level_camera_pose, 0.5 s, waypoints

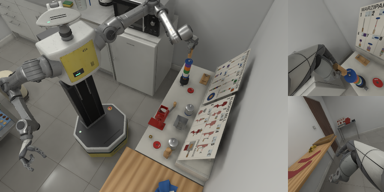R -618 1118 333, 73 49 -47, -51 -7 -86, 48, tips 11 7 134, 16 95 136, 7 47 80, -11 44 71. L 327 933 1061, 0 100 0, -66 0 -75, 11, tips 15 -30 134, 17 -66 135, 7 -48 68, -11 -47 60. Base. Camera 2064, -1 81 58, 100 1 0
R346780333573549453449493414048t500500500i500500500m500500500r500500500 L582733515500600500434500425011t500500500i500500500m500500500r500500500 B500500500

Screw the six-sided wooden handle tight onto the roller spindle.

L582735512500600500434500425000t505479493i504522492
